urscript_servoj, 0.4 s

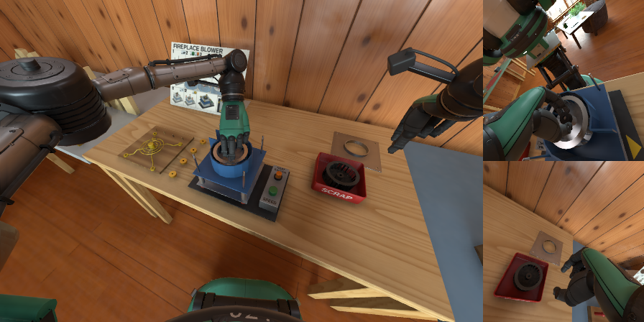R joints 108 82 -87 131 -117 95 -100, 441 -324 229, 0 0 -100, 82 -57 0, 20, tips 15 23 125, 15 71 126, 6 43 74, -10 40 66, -21 39 60. L joints 102 17 -99 64 126 -106 -125, 480 67 140, 1 -1 -100, 100 9 1, 18, tips 15 -30 124, 24 -62 125, 6 -64 125, -11 -43 56, -22 -42 51. Torso joints 233. Base. Head 4 41. Camera 143 6 481, 65 5 -75, 7 -100 -1
servoj([1.8924, 1.4303, -1.5097, 2.2919, -2.0359, 1.6504, -1.7413]) # right
rq_move(203) # right
set_thumb([0.015, 0.023, 0.125]) # right
set_index([0.015, 0.071, 0.126]) # right
set_middle([0.006, 0.043, 0.074]) # right
set_ring([-0.010, 0.040, 0.066]) # right
set_little([-0.021, 0.039, 0.060]) # right
servoj([1.7776, 0.2994, -1.7328, 1.1245, 2.2009, -1.8548, -2.1903]) # left
rq_move(207) # left
set_thumb([0.015, -0.030, 0.124]) # left
set_index([0.024, -0.062, 0.125]) # left
set_middle([0.006, -0.064, 0.125]) # left
set_ring([-0.011, -0.043, 0.056]) # left
set_little([-0.022, -0.042, 0.051]) # left
set_torso([0.233])
set_base([0.000, 0.000, 0.0000])
set_head([0.0699, 0.7167])

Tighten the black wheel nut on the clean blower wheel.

servoj([1.8927, 1.4298, -1.5094, 2.2924, -2.0357, 1.6513, -1.7407]) # right
set_thumb([0.015, 0.022, 0.125]) # right
set_middle([0.006, 0.044, 0.075]) # right
set_ring([-0.010, 0.041, 0.066]) # right
servoj([1.7687, 0.3390, -1.7164, 1.1520, 2.2240, -1.7971, -2.0756]) # left
rq_move(188) # left
set_thumb([0.014, -0.026, 0.124]) # left
set_index([0.024, -0.066, 0.125]) # left
set_middle([0.006, -0.068, 0.126]) # left
set_base([0.000, 0.000, -0.0001])
